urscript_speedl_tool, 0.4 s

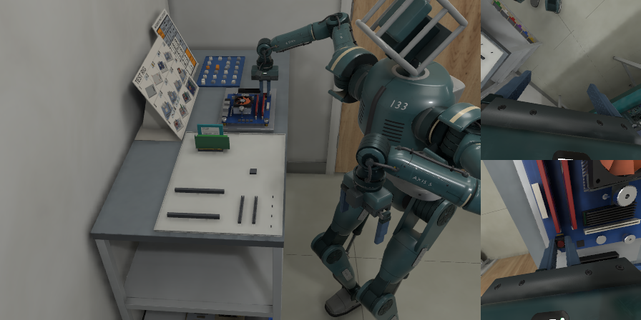R 64 1005 1747, 0 100 0, -100 0 9, 17. L 251 802 774, 0 100 0, 50 0 -87, 110. Base. Camera 1916, -3 62 79, 100 4 0

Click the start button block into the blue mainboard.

speedl(in_tool([0.000, 0.001, 0.030, -0.01, 0.00, 0.00]), a=5) # right
rq_move(255) # right
speedl(in_tool([0.000, 0.000, 0.000, 0.00, 0.00, 0.00]), a=5) # left
rq_move(0) # left
set_base([0.000, 0.000, 0.000])
